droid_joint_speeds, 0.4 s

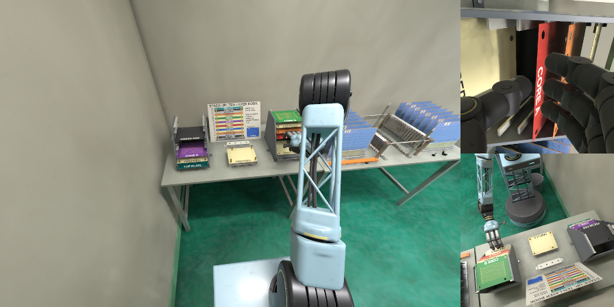R joints 13 45 -20 110 -43 -50 32, 855 -294 182, 90 1 -44, 44 1 90, 12, tips 0 -19 176, 30 17 178, 0 17 178, -30 16 178. Torso joints 500. Base. Head -6 43. Camera 23 194 877, 73 -8 -68, -11 -99 0

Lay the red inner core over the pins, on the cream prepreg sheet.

[-0.01, 0.05, 0.01, -0.07, 0.04, 0.04, 0.01, 0.92, 0.000, 0.000, 0.000, 0.000, 0.000, 0.000, 0.000, 0.000, 0.000, 0.000, 0.000, 0.000, 0.000, 0.000, 0.000, 0.000, 0.00, 0.00]
